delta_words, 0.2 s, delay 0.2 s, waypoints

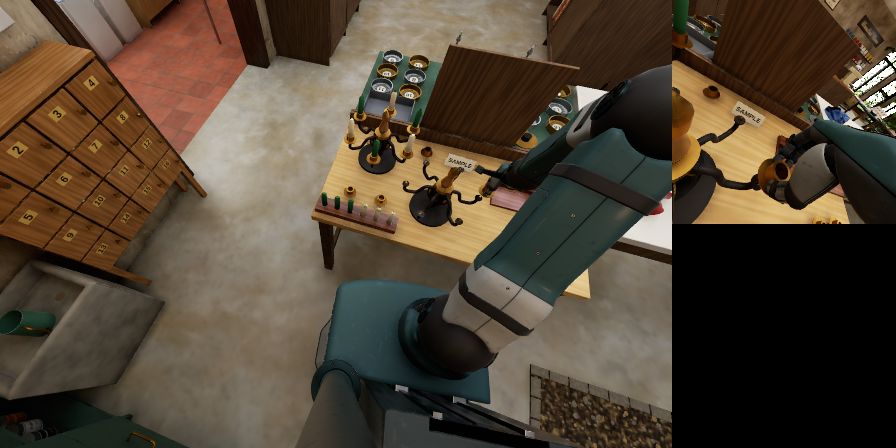R 487 699 461, -4 100 0, 62 2 78, 21, tips 15 28 124, 24 63 126, 7 64 125. Base. Camera 886, 0 90 43, 100 0 0

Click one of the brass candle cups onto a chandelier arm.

R left 2 away 1 tipaway 0 close 14t502517495i498490497m500492497 B500500500
